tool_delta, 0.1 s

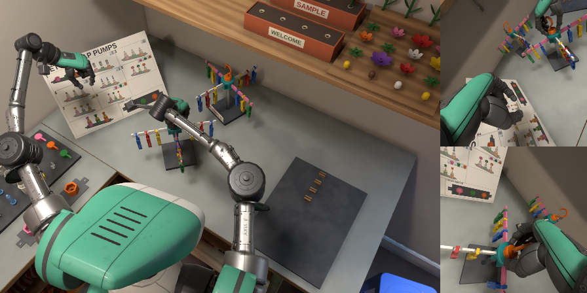R -167 974 795, 0 100 1, 16 -1 99, 28, tips 15 26 125, 21 71 126, 4 69 125, -13 64 121, -28 66 110. L -464 890 895, 1 100 0, -91 1 -42, 9, tips 15 -30 124, 15 -65 126, 7 -43 74, -10 -41 66, -22 -39 60. Base. Camera 1181, 0 82 58, 100 0 0

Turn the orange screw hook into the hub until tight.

R500500501500500454508t500495500i500502500m500504500r500508500l500508500 L500500500500500500500t500500500i500501500m500500500r500500499l500500500 B500500500
